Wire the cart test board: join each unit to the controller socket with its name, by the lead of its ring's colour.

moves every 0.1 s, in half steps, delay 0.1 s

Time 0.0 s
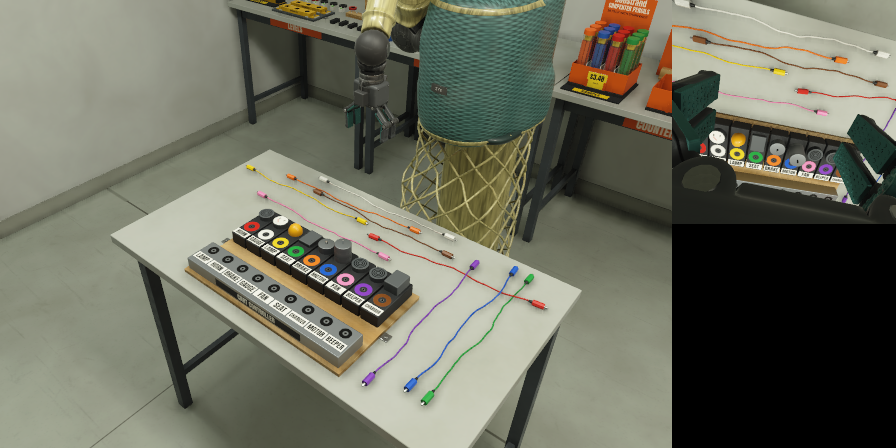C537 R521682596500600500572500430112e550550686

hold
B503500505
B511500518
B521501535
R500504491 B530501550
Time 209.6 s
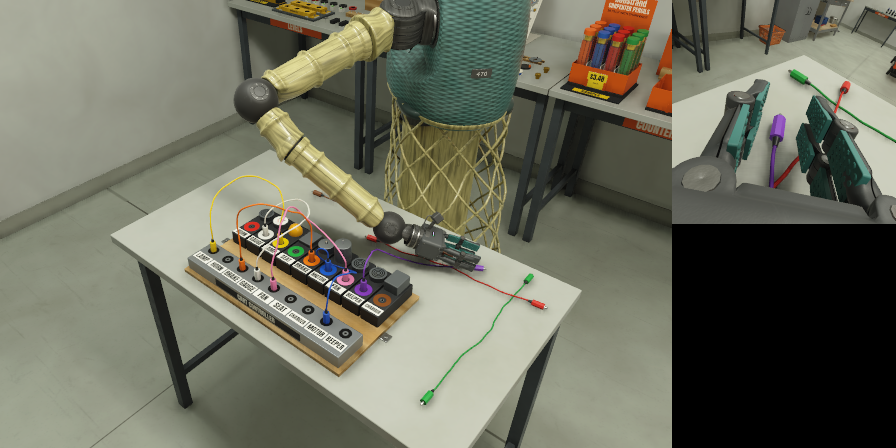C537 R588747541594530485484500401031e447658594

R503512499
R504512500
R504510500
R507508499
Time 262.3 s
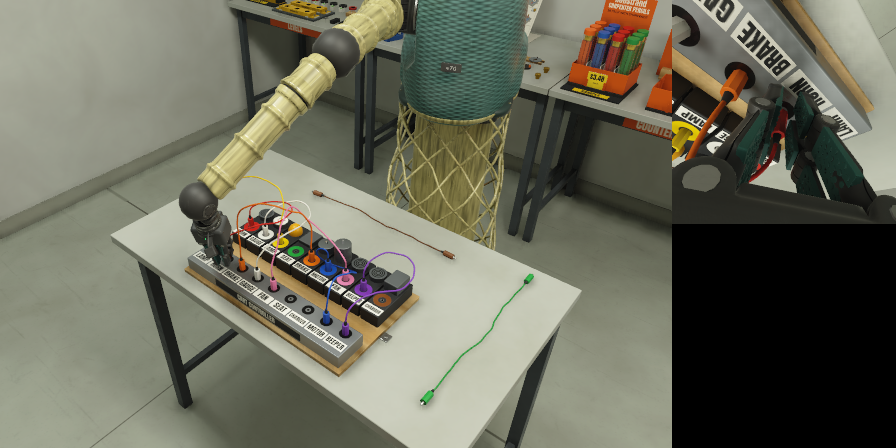C537 R425736532507594532402501517014e499624585

R502524501
R502524501
R502522501
R502512501
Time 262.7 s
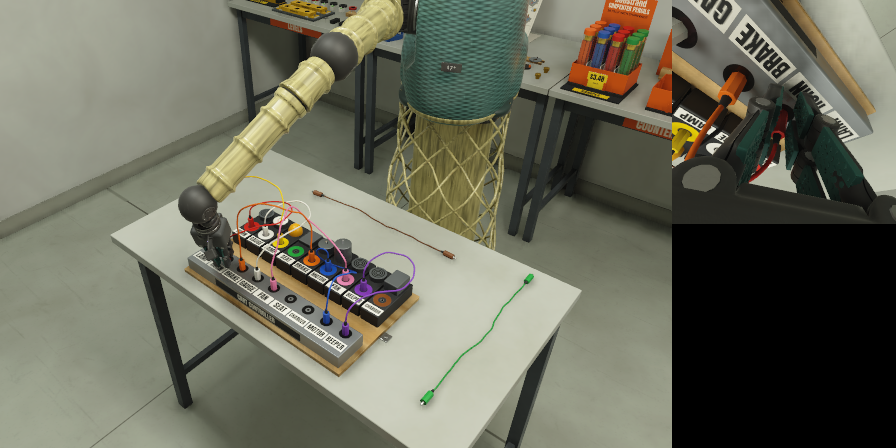C537 R425737532507594533402501517014e498627585

R501502503
R502500501
hold
hold
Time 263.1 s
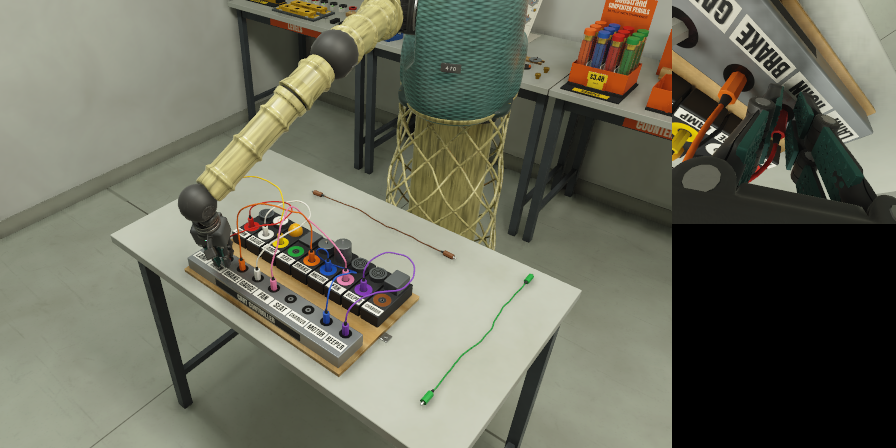C537 R425737532507594532402502517014e499625585

R502500501498500499515
hold
R502500501
hold
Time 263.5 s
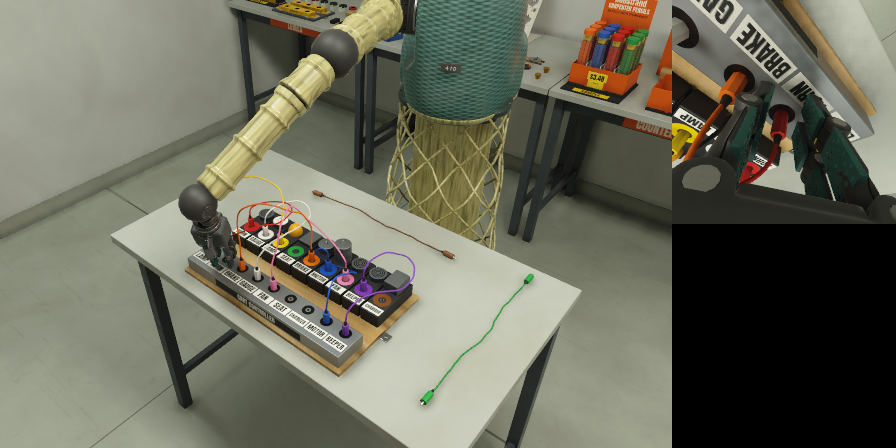C537 R425737532508595531402502517030e499624585

R500480500
R500446500e514466498
R500410500
R502386501501500503500
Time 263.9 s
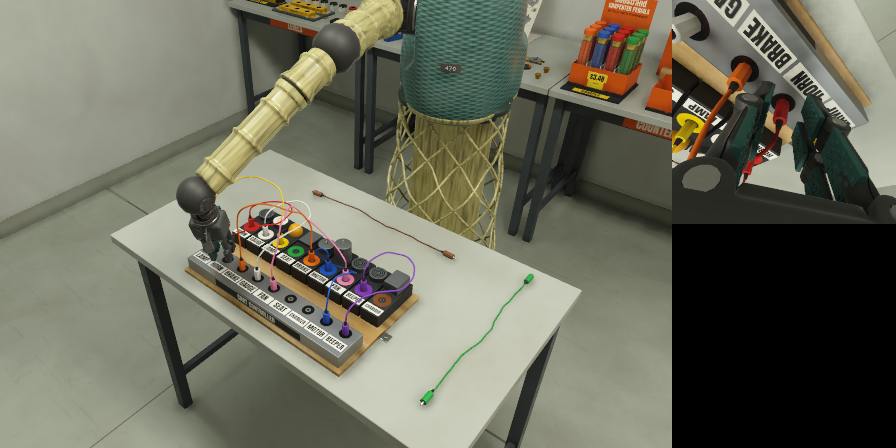C537 R425730532508595531402502517030e500621585

R502380501
R502386501
R499404502502500501500
R500424500
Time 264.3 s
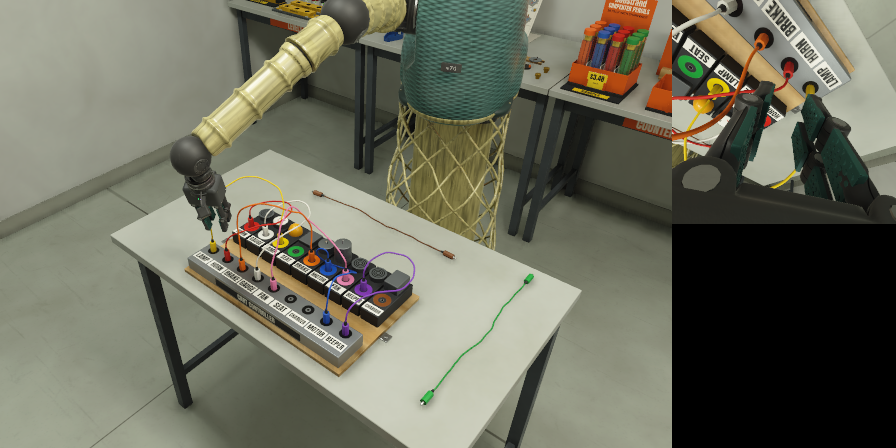C537 R425705533506595531402501517030e505604586

R500450500
R500478500
R500496500
hold
